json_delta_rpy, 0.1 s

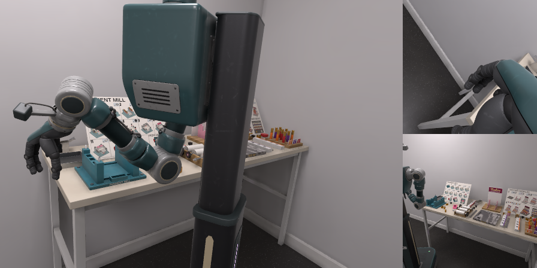R 329 127 942, -3 0 -100, 100 -7 -3, 58, tips 15 10 124, 24 81 126, 6 84 125, -10 40 66, -21 39 60. Base. Camera -223 528 1213, 33 -91 -24, -93 -36 9

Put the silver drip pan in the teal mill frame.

{"arm": {"position": {"x": 19.9, "y": -13.9, "z": -0.4}, "rotation": {"roll": 0.5, "pitch": 0.1, "yaw": -1.1}, "grip": 0.40, "thumb": {"thumb_x": 0.1, "thumb_y": 2.1, "thumb_z": 0.1}, "index": {"index_x": 0.0, "index_y": -5.1, "index_z": -0.1}, "middle": {"middle_x": 0.0, "middle_y": -4.0, "middle_z": 0.0}}}
